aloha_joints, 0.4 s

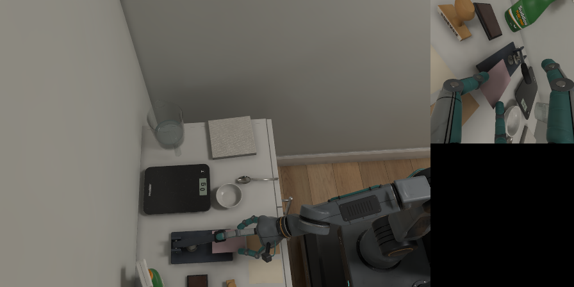R joints -7 -3 113 -25 19 72, 584 37 75, 81 -1 -59, 34 -81 48, 95, tips 0 -35 148, 71 41 147, -46 20 147. Torso joints 137. Camera 612 407 1320, 2 -49 -87, -100 4 -4
[-0.117, -0.053, 1.976, -0.435, 0.340, 1.263, 0.67, 0.000, -0.035, 0.148, 0.071, 0.041, 0.147, -0.046, 0.020, 0.147, 0.137]

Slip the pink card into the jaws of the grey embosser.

[-0.104, 0.007, 1.940, -0.398, 0.305, 1.234, 0.56, 0.000, -0.030, 0.147, 0.071, 0.041, 0.147, -0.038, 0.012, 0.146, 0.137]
